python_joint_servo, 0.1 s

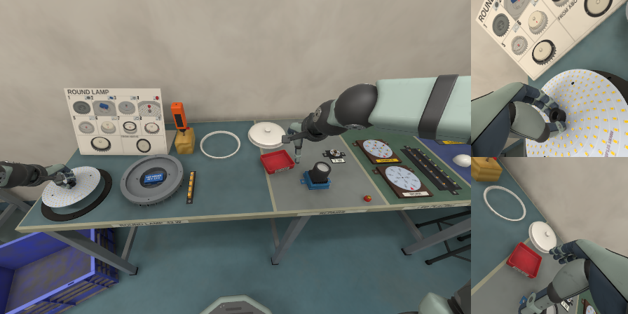R joints 155 29 31 115 41 -6 -15, 516 -202 1072, 0 0 -100, 100 0 0, 81, tips 13 -10 103, 18 89 104, 3 90 105, -11 90 102. L joints 123 64 28 67 29 -11 -63, 551 570 911, 0 -1 -100, -97 -26 0, 18, tips 13 -23 104, 20 -55 105, 5 -52 105, -8 -36 47. Torso joints 722. Base. Camera 134 -3 1455, 68 -5 -73, -7 -100 0
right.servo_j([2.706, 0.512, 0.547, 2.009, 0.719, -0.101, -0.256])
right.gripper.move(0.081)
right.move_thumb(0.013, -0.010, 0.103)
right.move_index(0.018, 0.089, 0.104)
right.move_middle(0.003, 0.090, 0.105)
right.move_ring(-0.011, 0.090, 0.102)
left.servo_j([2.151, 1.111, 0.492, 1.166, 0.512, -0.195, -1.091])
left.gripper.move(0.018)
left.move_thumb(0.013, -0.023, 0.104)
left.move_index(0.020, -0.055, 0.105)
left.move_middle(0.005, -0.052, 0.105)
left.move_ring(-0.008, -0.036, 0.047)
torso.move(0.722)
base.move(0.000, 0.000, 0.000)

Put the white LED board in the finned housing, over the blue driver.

right.servo_j([2.705, 0.512, 0.546, 2.007, 0.719, -0.102, -0.257])
left.servo_j([2.273, 1.098, 0.483, 1.265, 0.608, -0.179, -1.102])
left.gripper.move(0.003)
left.move_thumb(0.014, -0.034, 0.102)
left.move_index(0.019, -0.050, 0.104)
left.move_middle(0.005, -0.047, 0.103)
